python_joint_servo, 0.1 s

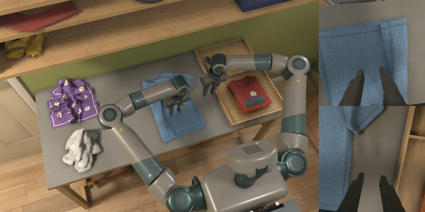R joints 107 32 -101 103 -75 82 -112, 589 -125 888, 0 5 -100, 1 -100 -5, 34. L joints 102 28 -93 111 100 -90 -93, 537 87 886, 1 3 -100, -7 100 3, 33. Torso joints 552. Base. Camera -106 368 2191, 47 -14 -87, -30 -95 -1
right.servo_j([1.865, 0.560, -1.767, 1.800, -1.317, 1.432, -1.950])
right.gripper.move(0.034)
left.servo_j([1.784, 0.484, -1.627, 1.937, 1.746, -1.571, -1.623])
left.gripper.move(0.033)
torso.move(0.552)
base.move(0.000, 0.000, 0.000)

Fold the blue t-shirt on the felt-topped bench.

right.servo_j([1.838, 0.480, -1.782, 1.585, -1.342, 1.478, -2.074])
left.servo_j([1.772, 0.466, -1.611, 2.024, 1.752, -1.537, -1.515])
